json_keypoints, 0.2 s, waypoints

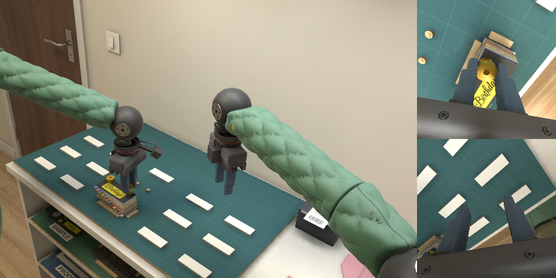R 704 183 1014, 0 0 -100, -29 -96 0, 42. L 585 443 894, 0 0 -100, -91 -42 0, 22. Camera 144 -369 1606, 58 64 -51, 77 -64 6
{"right": {"points": [704.6, 183.8, 1134.0, 713.3, 212.9, 1013.9, 695.2, 154.1, 1014.1]}, "left": {"points": [585.2, 443.8, 1013.7, 565.9, 434.4, 893.8, 604.2, 452.3, 893.7]}}

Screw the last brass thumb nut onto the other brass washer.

{"right": {"points": [704.6, 183.6, 1134.0, 713.3, 212.8, 1013.9, 695.2, 154.0, 1014.1]}, "left": {"points": [585.3, 443.7, 1009.9, 569.7, 436.0, 889.9, 600.9, 450.5, 889.9]}}
